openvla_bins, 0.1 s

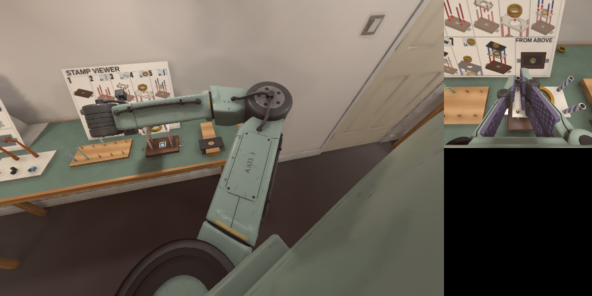R -308 -111 590, -17 -20 97, 98 -16 14, 7. Base. Camera 514, 0 -68 -74

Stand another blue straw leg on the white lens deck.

128 128 128 128 128 128 51 128 128 128
